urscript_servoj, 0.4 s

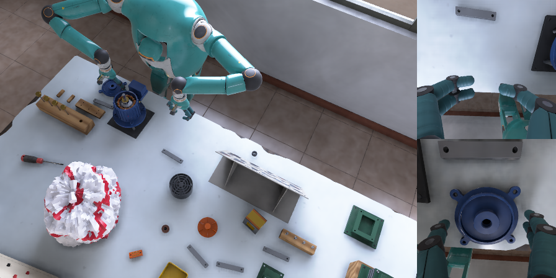R joints 74 68 -89 137 -116 73 -9, 283 -199 28, -1 -1 -100, 14 -99 1, 126, tips 0 -75 145, 12 74 146, -12 74 147. L joints 76 88 -68 138 -91 78 -21, 319 264 152, 1 -1 -100, 0 -100 1, 37, tips 0 28 130, 12 -27 131, -12 -26 131. Torso joints 468. Base. Camera 1022 740 1529, -42 -19 -89, -48 88 4
servoj([1.2888, 1.1824, -1.5461, 2.3851, -2.0258, 1.2670, -0.1508]) # right
rq_move(0) # right
set_thumb([0.000, -0.075, 0.145]) # right
set_index([0.012, 0.074, 0.146]) # right
set_middle([-0.012, 0.074, 0.147]) # right
servoj([1.3350, 1.5377, -1.1902, 2.4066, -1.5849, 1.3635, -0.3730]) # left
rq_move(179) # left
set_thumb([0.000, 0.028, 0.130]) # left
set_index([0.012, -0.027, 0.131]) # left
set_middle([-0.012, -0.026, 0.131]) # left
set_torso([0.468])
set_base([0.000, 0.000, 0.0000])

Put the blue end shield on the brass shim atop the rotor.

servoj([1.2667, 1.1682, -1.5566, 2.3674, -2.0573, 1.2568, -0.1512]) # right
set_thumb([0.000, -0.073, 0.145]) # right
set_index([0.012, 0.072, 0.147]) # right
set_middle([-0.012, 0.072, 0.147]) # right
set_middle([-0.012, -0.027, 0.131]) # left
